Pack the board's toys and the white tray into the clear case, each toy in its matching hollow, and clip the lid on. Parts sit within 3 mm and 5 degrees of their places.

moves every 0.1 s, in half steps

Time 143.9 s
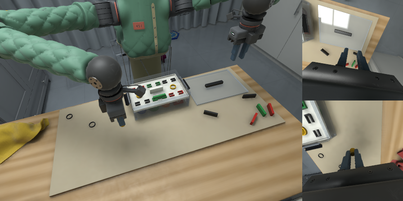C548 R465617333500600499528499404013e353551391 L581603395500600500596501527028e666550489

R574484579
R572482578
R572482578
R574482579e554480479
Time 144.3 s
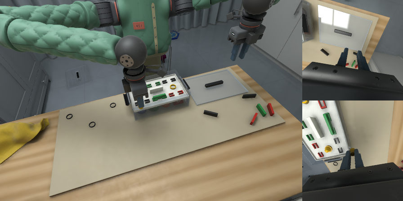C548 R484614352500600499528500404013e362547387 L581603395500600500596501527028e666550489

R574482579e560476479
R574482579e562480480
R573482581e567482479
R570484578e569482480
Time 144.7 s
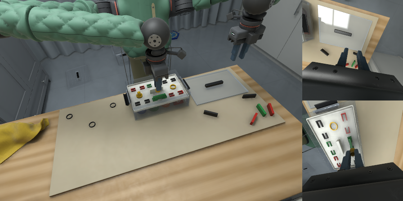C548 R500611369499600499528500404013e374540384 L581603395500600500596501527028e666550489

R570494578e569486480
R567506575e573494479
R553522559e562504480
R534534537e546514482
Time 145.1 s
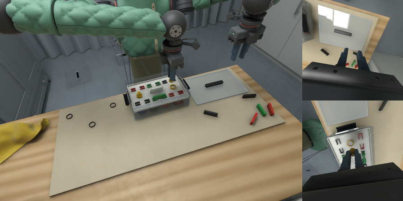C548 R513613382499600499528500404013e389537381 L581603395499600500596501527028e666550489

R516534521
R505526510
R499518504
R497512501
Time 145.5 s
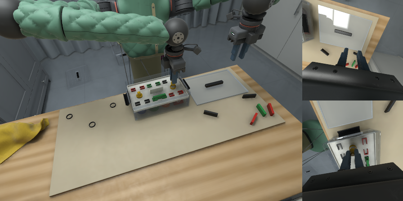C548 R515620385500600500528500404013e392539379 L581603395500600500596500527028e665550489

R497506501
R499504502
R499502502
R497500501
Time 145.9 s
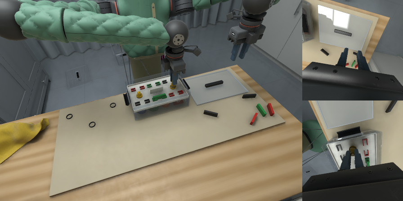C548 R516621385500600500528500404013e392540378 L581603395500600500596501527028e666550489

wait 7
R497498501
hold
hold
hold
R497496501
hold
hold
R497498501
hold
hold
hold
R497498501
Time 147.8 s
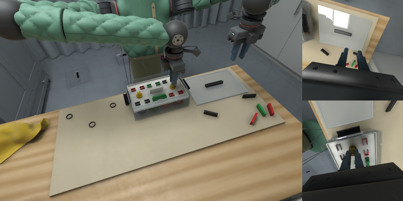C548 R515621385500600500528500404013e392540378 L581603395500600500596501527028e666550489

R497500501
R497504501
R499506502
R499508502
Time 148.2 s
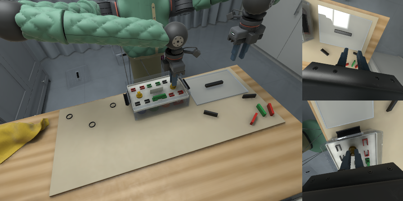C548 R515623385500600500528500404013e392541378 L581603395500600500596501527028e666550489

R497508501
R497508501
R497504501
hold
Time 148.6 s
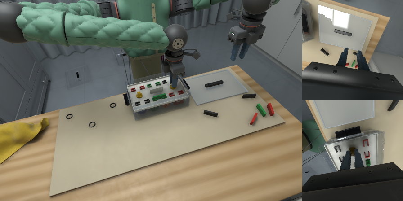C548 R515624385500600500528500404013e392542378 L581603395500600500596501527028e666550489

hold
R497498501500500500511 L512508483500506500494
R496494501 L530520464500512500500
R484474497 L545530446500518500500
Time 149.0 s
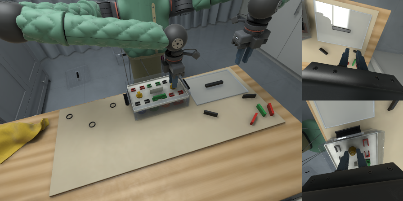C548 R515624384500600500528500404024e392542378 L585606390499600500598501521022e666551488

R467452491 L552538436500522500500e495516471
R435452479e435490522 L554540432498524499500e493514466
R409464470e412502528 L554538432499524497500e492514461
R396474465e402514531 L554538432499524497500e491518459
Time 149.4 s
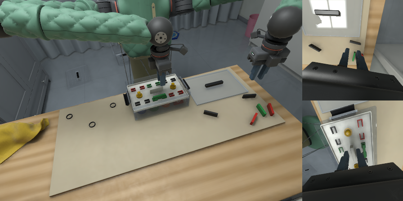C548 R499615379500600500528500404024e377540383 L598615375499600500600501503022e665555483

R394480463e406518533 L556540431498524499500e491520461
R396482463e409520536 L557540433498524499500e489520458
R396482463e412522539 L552538436498524499500e486518455
R394482463e411524543 L542532447498520499500
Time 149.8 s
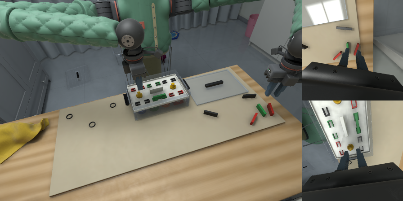C548 R480612372500600500528500404024e356543392 L609624362499600500599501487022e663558476

R394482463e419524543 L530522462498514499500
R394480463e425526544 L516516480
R394480465e429526545 L505512493
R394482465e433526546 L500510500
